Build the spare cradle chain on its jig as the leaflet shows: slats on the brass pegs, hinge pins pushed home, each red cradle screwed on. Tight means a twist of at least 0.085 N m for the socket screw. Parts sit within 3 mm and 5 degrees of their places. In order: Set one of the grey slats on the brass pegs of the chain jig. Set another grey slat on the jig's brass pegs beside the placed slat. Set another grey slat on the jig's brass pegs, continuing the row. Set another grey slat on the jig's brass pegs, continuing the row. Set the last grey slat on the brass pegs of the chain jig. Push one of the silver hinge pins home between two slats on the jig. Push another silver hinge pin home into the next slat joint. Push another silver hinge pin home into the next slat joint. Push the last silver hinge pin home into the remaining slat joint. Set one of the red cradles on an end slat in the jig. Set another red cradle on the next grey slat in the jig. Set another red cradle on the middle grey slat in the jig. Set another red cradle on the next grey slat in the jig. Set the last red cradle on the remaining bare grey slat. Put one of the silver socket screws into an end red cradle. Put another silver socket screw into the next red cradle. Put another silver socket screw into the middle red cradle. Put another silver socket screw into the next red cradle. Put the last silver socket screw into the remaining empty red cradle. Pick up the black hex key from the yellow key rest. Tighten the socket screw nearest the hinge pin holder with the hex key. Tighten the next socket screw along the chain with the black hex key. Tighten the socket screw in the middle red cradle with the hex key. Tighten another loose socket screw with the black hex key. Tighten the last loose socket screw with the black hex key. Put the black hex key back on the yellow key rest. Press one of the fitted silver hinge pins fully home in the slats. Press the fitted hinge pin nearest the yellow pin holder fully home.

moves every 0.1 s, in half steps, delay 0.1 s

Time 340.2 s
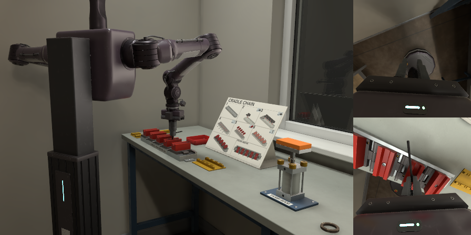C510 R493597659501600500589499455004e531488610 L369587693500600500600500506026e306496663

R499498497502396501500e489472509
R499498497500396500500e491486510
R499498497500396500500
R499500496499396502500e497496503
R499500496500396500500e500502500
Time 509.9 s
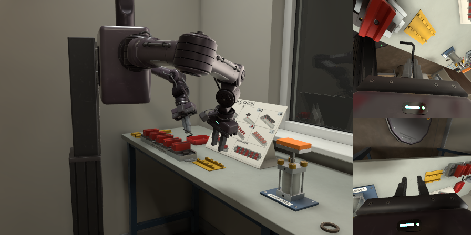C510 R533581540491593537442465574026e505498452 L510583620515580442588463471005e442504700

R487512402478476489500 L464504562500454534500
R487514402476478488500 L464504562501454532500
R487514402476476488500 L464504562501454532500
R486512403476476490500 L462504561501454532500
R486510405478478491500 L461504563503454530500
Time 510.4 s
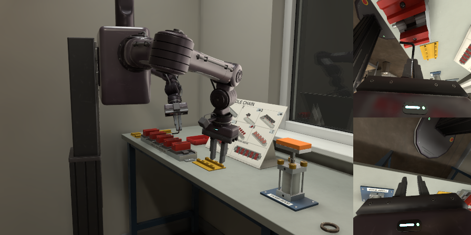C510 R530585513496599515424487563026e491498446 L500585637513585449599493514005e427499700

R488510412479480493500 L463506564504452528500
R489508434485484495500 L464506562502452528500
R494504460490490497500 L464504562502452528500
R498502480494496498500 L464504562502450528500
R499500496 L464504562502450526500
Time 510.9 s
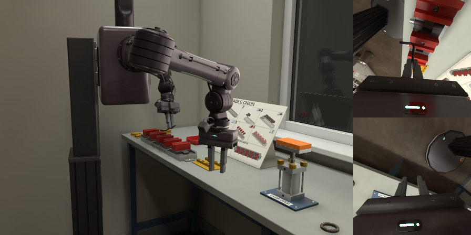C510 R527587495500600501415500552026e480497443 L490586654511589456580518557005e416494697

L463504564503450524500e469494486
L462504561503450524500
L462504561503450524500
L462504561503450524500
L464504562505450523500
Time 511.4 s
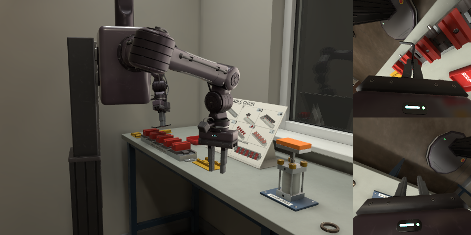C510 R527587495500600500415500552026e480497443 L481587670509592463543530585005e407491694

L464504562506448521500
L462504561504448520500
L462504561504448520500
L464504562505448518500e485502493
L464504562505448516500
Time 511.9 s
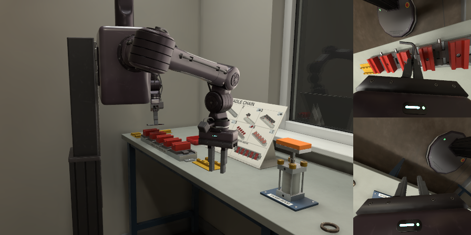C510 R527587495500600500415500552026e480497443 L470589690506596472485529594005e402489691

L464504562505446516500
L462504561505446516500
L462502561506446514500
L462502561506448514500
L464504562507448513500
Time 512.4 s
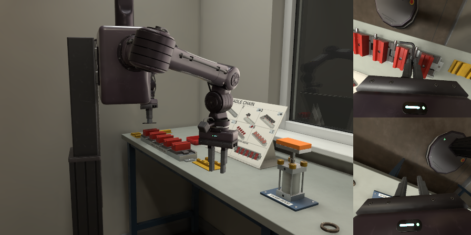C510 R527587495500600500415500552026e480496443 L460590707505598479436519574005e399488689

L464504562507446513500
L464502562507444511500
L464502560507446511500e497510501
Re502500501 L463502560507446511500
L464504560508446509500
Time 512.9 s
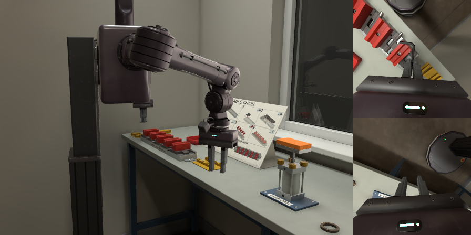C510 R527587495500600500415500552026e481496443 L451591725503599487406507532005e399489689

L462504561508446509500
R499498497 L464502562508446507500
L465508558509446505500
L466514554509448505500
L470528549507456504500
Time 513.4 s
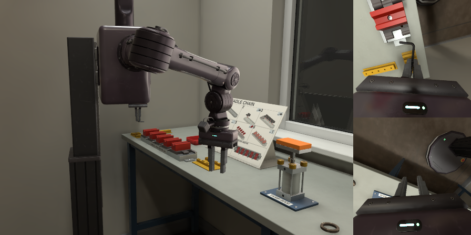C510 R527587495500600500415500553026e480496443 L441593742501600495402500480005e401492691

L476542543508464502500
L482552530506472502500
L486558519504482501500
L491550508503492499500
L496534501503496499500
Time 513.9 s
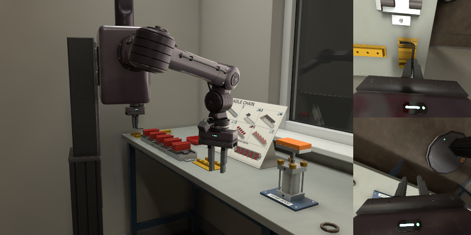C510 R527587495500600500415500553026e480496443 L435607751500600499411499454005e409495695

L499516497
L499502497500500500500
L499498497
hold
hold
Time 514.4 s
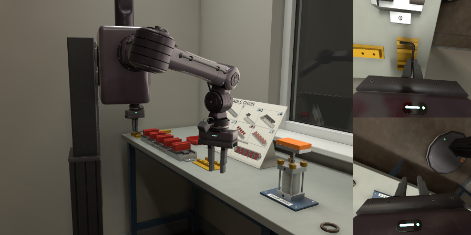C510 R527587495500600500415500553026e480496443 L435611751500600499412500453005e411496696

hold
L499496497
hold
L499496496
hold
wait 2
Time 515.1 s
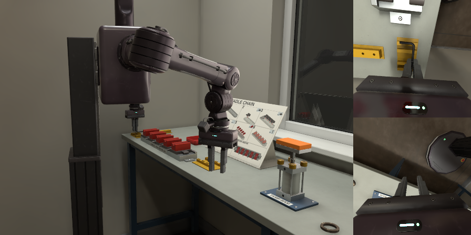C510 R527587495500600500415500553026e480496443 L435610751500600499412500453005e411496696

L500500500
L500504500
L498508499
L498508499
L498508499
L498508499
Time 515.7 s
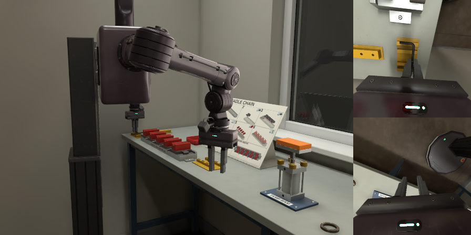C510 R527587495500600500415500553026e480496443 L435612751500600499412500453005e412496696

L500508500503500499500
L500506500
L499506497
L497506497
L499504497
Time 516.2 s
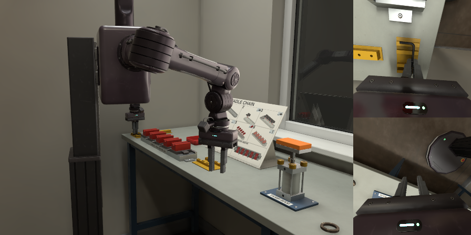C510 R527587495500600500415500552026e480496443 L436615752500600500412500453005e414497697

hold
hold
L498500499500500500527
hold
hold
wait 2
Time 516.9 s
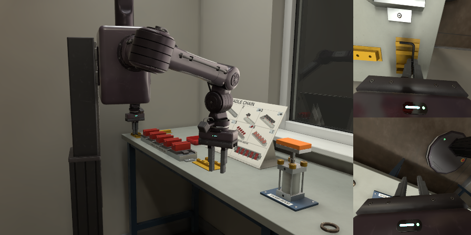C510 R527587495500600500415500553026e480496443 L435615752500600500412500453009e414497697

hold
hold
hold
L499492497
L499482497
L501470498500502500500
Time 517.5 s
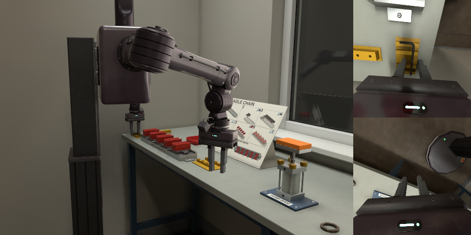C510 R527587495500600500415500553026e480496443 L435615752500600500412500453032e414497697

L500456494
L504448489500508500500
L507444485500518500500
L513448477500528500500
L518458468500538500500
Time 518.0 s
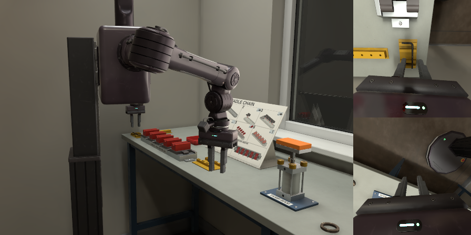C510 R527587495500600500415500553026e480496443 L437602749500600500407500463032e407494694

L523472461500548500500
L527484454500554500500
L530492451500558500500e486494491
L531496449500562500500e488498492
L533498449500562500500
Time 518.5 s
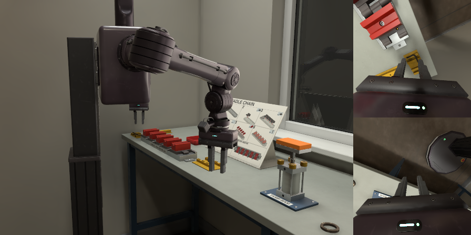C510 R527587495500600500415500552026e480497443 L444597738500600500401500512032e401490690

L529498448500562500500
L531498449500562500500
L531500449500564500500
L531498449500564500500
L529498448497562501500
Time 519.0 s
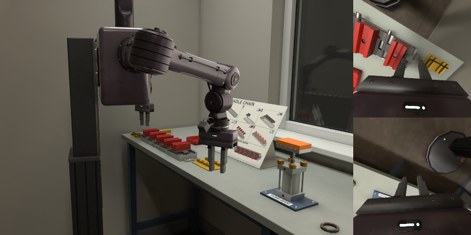C510 R527587495500600500415500553026e480497443 L452597725500600501422500562032e400488690

L531498449498562499500
L531500449500562500500
L531498449500562500500e508506507
L531498449500562500500e510508507
L533500449500562500500e512506510
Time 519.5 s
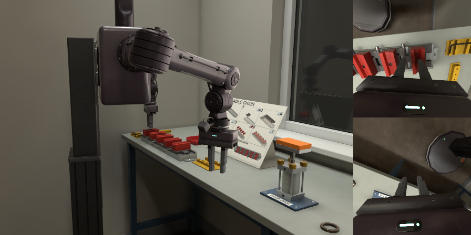C510 R527587495500600500415500552026e480497443 L462596710500600500476500597032e402488691

Re504500501 L531500449500562500500
L530498451500562500500
L529498448500564500500
L531498449498562499500
L531500449498562499500
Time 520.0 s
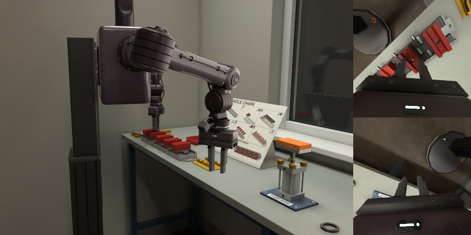C510 R527587495500600500415500552026e480497443 L471596696500600500536500593032e406490693

L531500449500562500500
L530498451500562500500
L531498449500562500500
L531498449500562500500
L531498449500564500500
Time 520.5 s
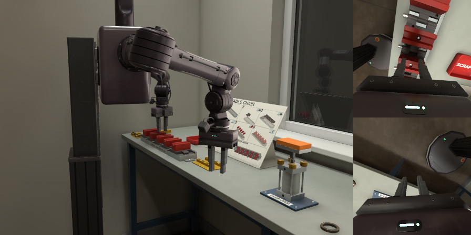C510 R527587495500600500415500553026e480497443 L480596682500600500583500556032e415493697

L530500451500562500500
L530500451500562500500
L530498451500562500500
L531498449498562499500
L529498448498562499500
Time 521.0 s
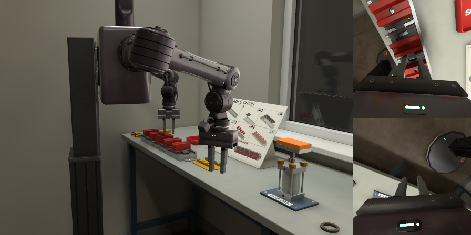C510 R527587495500600500415500553026e480496443 L489596668500600500600500499032e427499700

L528500450501562498500
L530500451501562498500
L531498449500562500500e566516497
L530498451500562500500e567514494
L532498451500564500500
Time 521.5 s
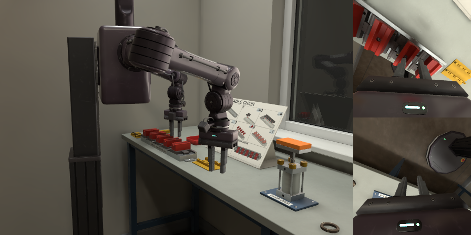C510 R527587495500600500415500553026e480496443 L498596654500600500582500442032e443505700

L530500451500564500500e569508488
L530498451500560500500e573490487
L528498452500558500500e574476485
L523500461500548500500e566470483
L514500475500532500500e544478487
